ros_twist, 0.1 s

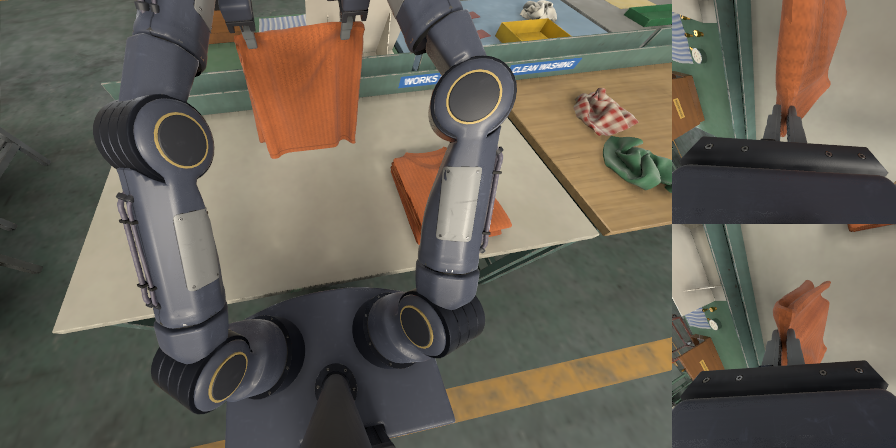R 642 -138 422, 42 0 -91, -91 -1 -42, 7. L 643 63 420, 42 0 -91, -91 0 -42, 8. Base. Camera 38 -11 671, 47 -8 -88, -18 -98 0

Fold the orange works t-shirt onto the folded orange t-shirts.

right_twist: {linear: {x: 0.000, y: 0.000, z: 0.000}, angular: {x: 0.00, y: 0.00, z: 0.00}}
right_gripper: {position: 0.006}
left_twist: {linear: {x: 0.000, y: 0.000, z: 0.000}, angular: {x: 0.00, y: 0.00, z: 0.00}}
left_gripper: {position: 0.004}
cmd_vel: {linear: {x: -0.014, y: -0.305}, angular: {z: -0.01}}
